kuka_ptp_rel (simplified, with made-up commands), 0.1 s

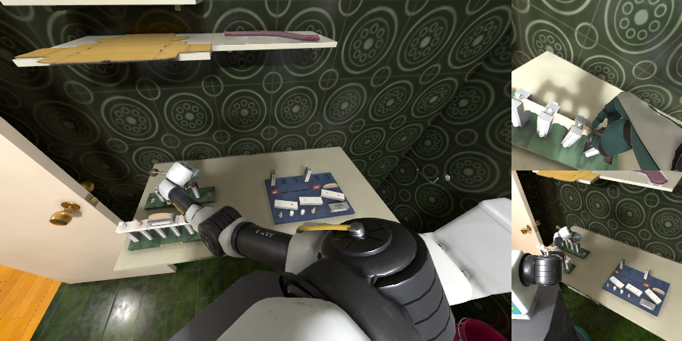R joints 45 -14 37 -36 -51 59, 683 -118 119, 12 13 -98, 83 -56 3, 4, tips 15 33 124, 16 59 125, 7 45 63, -10 43 56, -22 42 51. Torso joints 461. Base. Head -38 46. Camera 56 -52 764, 55 -43 -72, -62 -79 0

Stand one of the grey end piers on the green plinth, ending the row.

PTP_REL {A1 -1.73, A2 0.55, A3 5.10, A4 1.83, A5 -2.46, A6 -2.99}
GRIP(17.6)
SET_thumb({thumb_x 0.0, thumb_y -9.8, thumb_z 0.0})
SET_index({index_x -0.7, index_y 9.8, index_z 0.0})
SET_middle({middle_x 0.0, middle_y -1.5, middle_z 1.7})
SET_ring({ring_x 0.0, ring_y -1.2, ring_z 1.2})
SET_little({little_x 0.5, little_y -1.1, little_z 1.6})
